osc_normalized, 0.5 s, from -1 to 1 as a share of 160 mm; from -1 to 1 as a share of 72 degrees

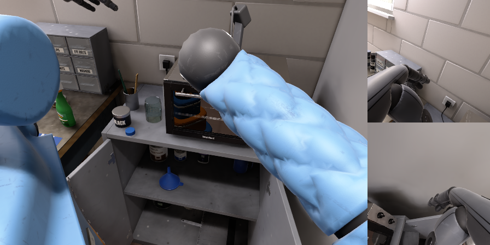R 475 -65 1305, 41 63 -66, 58 -74 -34, 96, tips 17 -13 122, 29 106 124, 6 107 125, -18 107 121. L 369 459 1417, 79 9 -60, 9 -100 -4, 96, tips 17 13 122, 29 -106 124, 6 -107 125, -18 -107 121. Camera 154 -334 1574, 41 69 -60, 86 -52 0

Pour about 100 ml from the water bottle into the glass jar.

[0.000, -0.005, -0.001, 0.000, 0.000, 0.000, -1.00, 0.000, 0.000, 0.000, 0.000, 0.000, 0.000, 0.000, 0.000, 0.000, 0.000, 0.000, 0.000, 0.075, 0.041, -0.100, 0.000, -0.008, -0.014, -0.95, 0.000, -0.025, 0.006, -0.001, 0.031, 0.008, 0.000, 0.031, 0.000, 0.001, 0.042, 0.001]
